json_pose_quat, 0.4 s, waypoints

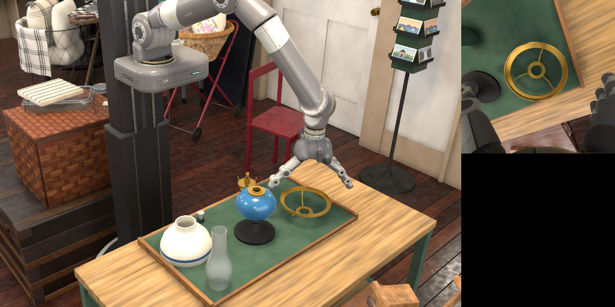R 681 129 112, 0 0 -100, 50 86 0, 152, tips 0 -120 156, 30 118 160, 0 118 160, -30 118 160. Camera 1496 -932 950, -65 59 -48, 66 75 2
{"arm": {"position": [0.681, 0.129, 0.112], "rotation": [0.002, 0.260, 0.966, 0.001], "gripper": 0.152, "thumb": [0.000, -0.120, 0.156], "index": [0.030, 0.118, 0.160], "middle": [0.000, 0.118, 0.160], "ring": [-0.030, 0.118, 0.160]}}

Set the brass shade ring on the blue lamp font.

{"arm": {"position": [0.679, 0.129, 0.071], "thumb": [0.000, -0.101, 0.171], "index": [0.030, 0.103, 0.171], "middle": [0.000, 0.103, 0.171], "ring": [-0.030, 0.103, 0.171]}}
